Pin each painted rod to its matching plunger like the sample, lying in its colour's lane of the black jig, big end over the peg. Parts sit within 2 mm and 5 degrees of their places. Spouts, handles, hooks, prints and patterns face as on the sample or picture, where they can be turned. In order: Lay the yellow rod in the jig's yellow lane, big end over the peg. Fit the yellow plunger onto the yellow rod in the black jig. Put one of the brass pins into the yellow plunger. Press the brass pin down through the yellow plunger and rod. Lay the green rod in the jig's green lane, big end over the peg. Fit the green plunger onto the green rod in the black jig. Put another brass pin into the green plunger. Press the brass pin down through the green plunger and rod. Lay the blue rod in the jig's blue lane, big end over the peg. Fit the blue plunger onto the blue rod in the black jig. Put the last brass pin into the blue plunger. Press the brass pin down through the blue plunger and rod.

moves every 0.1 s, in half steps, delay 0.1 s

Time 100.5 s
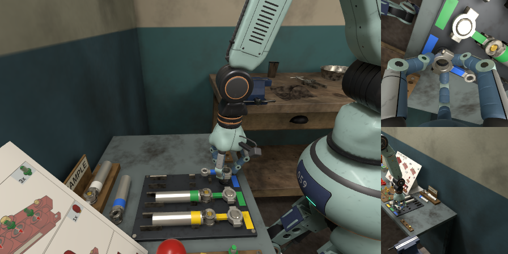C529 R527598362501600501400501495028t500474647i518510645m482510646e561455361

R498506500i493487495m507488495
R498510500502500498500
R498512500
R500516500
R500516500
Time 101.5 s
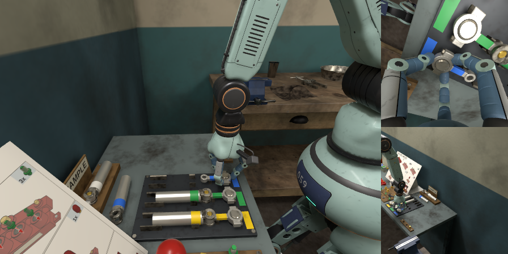C529 R527603362502600501400502495029t500474647i518510646m482510646e555459361

hold
Rt500513494i493492496m506493496
Rt500505499i498497499m502497499
Rt500499500i501500500m499500500
Rt500497500i503501500m497501500
Rt500495500i505502500m496502500
Rt500491499i511506500m488506500
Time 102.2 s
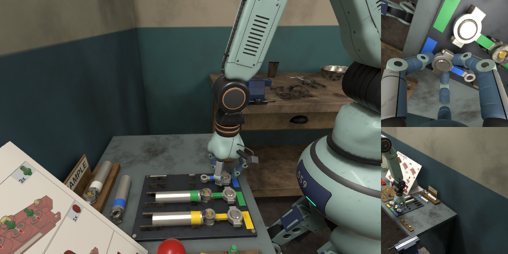C529 R527603362502600501400502495033t500471647i520511646m481511646e555459361

Rt500494500i511506501m489506501
Rt500499500i507504501m493504501
Ri502502500m498502500
hold
hold
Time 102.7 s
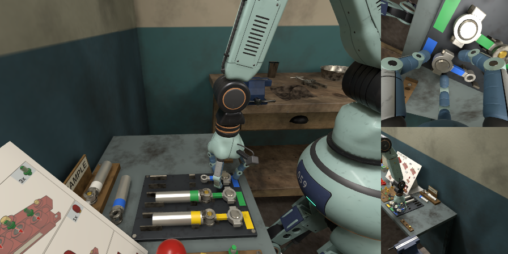C529 R527603362502600501400502495052t500466647i529517646m471517646e555459361

R500492500
R500480500
R496464499500502500500
R492452497500504498500
R473452496500512500500
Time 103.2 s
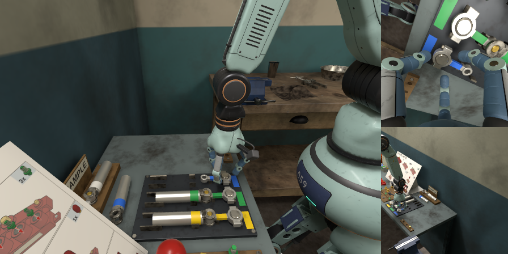C529 R526596362502600501400502497052t500466647i529517646m471517646e561455360

R452460490500520500500t500494500i505503500m494503500
R427476486500530500500t500493500i506503500
R408490480500540502500
R398500480500544502500
R392500479498546502500
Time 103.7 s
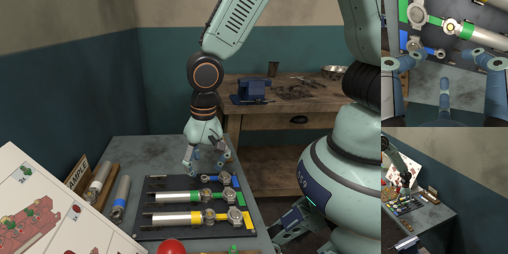C529 R505590357502600501404502528064t500459647i535520646m465520646e556458359

R392502479498546502500
R392502479498546502500
R394502478501546504500
R394502478501546504500
R404506479498542502500
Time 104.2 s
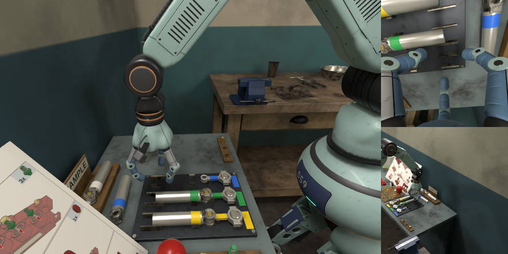C529 R476591351501600501425500566065t500459647i535520646m465520646e541472356

R415512484498538502500
R438518488499528504500
R458522492500516502500
R479520497500508502500
R494516499
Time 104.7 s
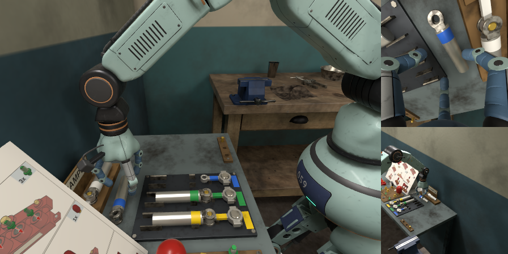C529 R460596348501600500442500581065t500459647i535520646m465520646e532484355

hold
hold
hold
R500504500
R500510500
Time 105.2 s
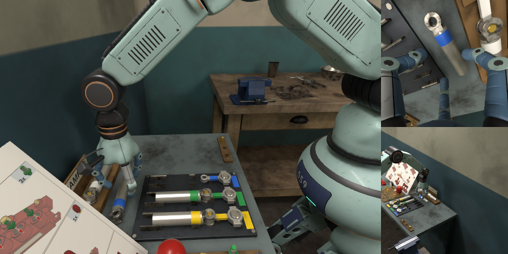C529 R461597348500600500442500581065t500459647i535520646m465520646e532484355

R500518500
R500526500
R500530500
R498530498
R500526498
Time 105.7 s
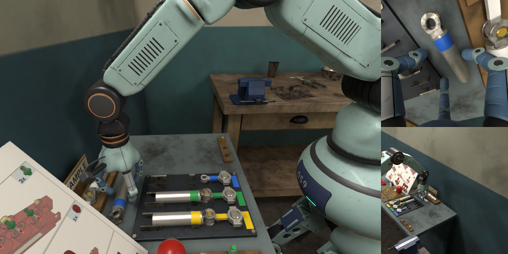C529 R460604348500600500442500581065t500459647i535520646m465520646e529488354

R500522500
R500514500
R500510500
hold
Ri501501501
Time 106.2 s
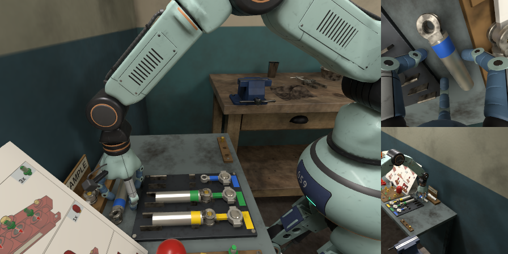C529 R460607348499600500442500581064t500459647i534519646m465520646e528490354

hold
Rt500505500i497498501m504498500
Ri496498500
Rt500505500i496498500m504498500
Rt500505500i495497500m504498500
Rt500505500i499500500m504498500
Rt500505500i501500500m504498500
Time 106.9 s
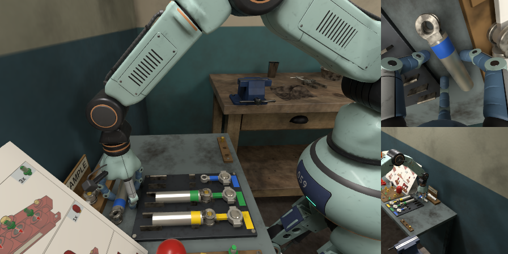C529 R460607348500600500442500581053t500466647i530517647m470518646e528490354

Rt500505500i501501500m504498500
Rt500505500m504498500
Rt500505500m504498500
Rt500505500m504498500
Rt500505500m504498500
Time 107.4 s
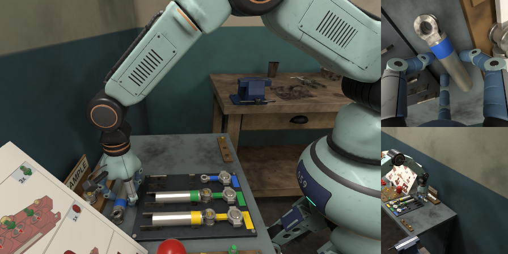C529 R460607348500600500442500581044t500474647i531518647m475515646e528490354

Rt500505500m504497500
Rt500505500m504497500
Rt500505500m504497500
Rt500505500m504498500
Rt500505500m504498500
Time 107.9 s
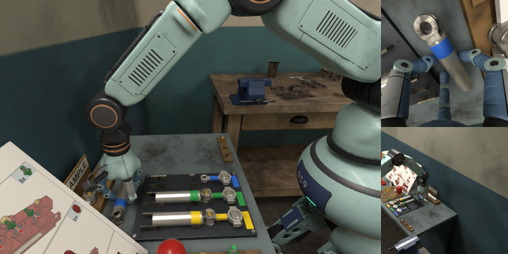C529 R460607348500600500442500581034t500482647i531518647m481511646e528490354

Rt500505500m504498500
Rt500505500m504498500
Rt500506500m504498500
Rt500506500m504497500
Rt500507499m504497500
